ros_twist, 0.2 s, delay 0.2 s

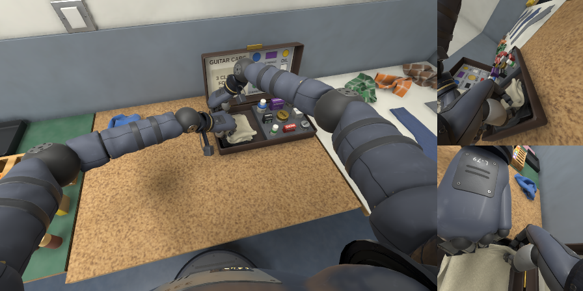R 654 -95 58, 1 -15 -99, 16 98 -15, 0, tips 16 39 123, 16 55 124, 7 45 63, -10 42 56, -22 42 51. L 558 -103 59, 25 -13 -96, -25 95 -20, 0, tips 15 -41 123, 17 -56 124, 7 -45 63, -10 -43 57, -22 -42 51. Base. Head -8 55. Camera 122 -10 626, 57 -8 -82, -14 -99 0

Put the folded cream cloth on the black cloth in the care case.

right_twist: {linear: {x: 0.000, y: 0.000, z: 0.000}, angular: {x: 0.00, y: 0.00, z: 0.00}}
right_gripper: {position: 0.005}
right_thumb: {thumb_x: -0.001, thumb_y: -0.012, thumb_z: 0.001}
right_index: {index_x: 0.000, index_y: 0.013, index_z: 0.002}
right_middle: {middle_x: -0.005, middle_y: -0.003, middle_z: 0.018}
right_ring: {ring_x: 0.000, ring_y: 0.000, ring_z: 0.000}
right_little: {little_x: 0.000, little_y: 0.002, little_z: 0.010}
left_twist: {linear: {x: 0.000, y: 0.000, z: 0.000}, angular: {x: 0.00, y: 0.00, z: 0.00}}
left_gripper: {position: 0.005}
left_thumb: {thumb_x: 0.000, thumb_y: 0.008, thumb_z: 0.001}
left_index: {index_x: -0.003, index_y: -0.005, index_z: -0.002}
left_middle: {middle_x: 0.002, middle_y: 0.001, middle_z: 0.005}
left_ring: {ring_x: 0.000, ring_y: 0.000, ring_z: 0.000}
left_little: {little_x: 0.000, little_y: 0.001, little_z: 0.013}
cmd_vel: {linear: {x: 0.000, y: 0.000}, angular: {z: 0.00}}
head: {pan: 0.00, tilt: 0.00}
